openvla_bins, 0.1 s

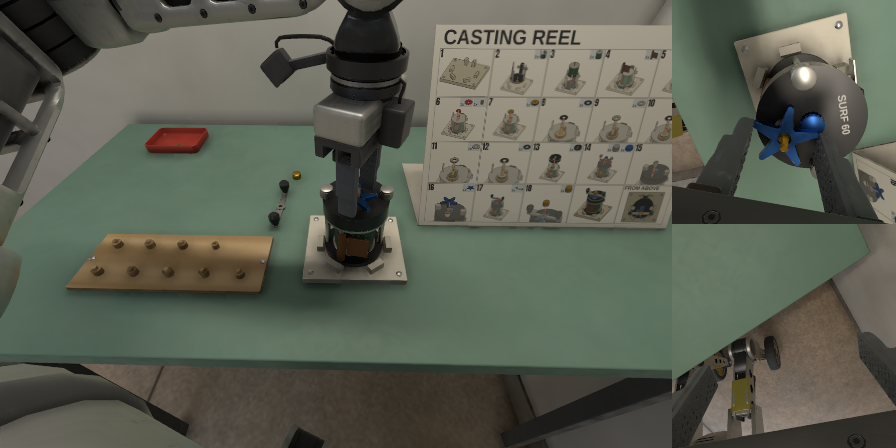R 465 4 177, 0 70 71, 93 26 -26, 110. L 27 -39 345, 0 71 71, 47 -62 62, 47. Base. Head 22 45. Camera 1204, 0 -70 -71

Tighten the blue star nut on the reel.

128 128 128 128 128 128 255 128 128 128 128 158 158 88 128 128 128 128 128
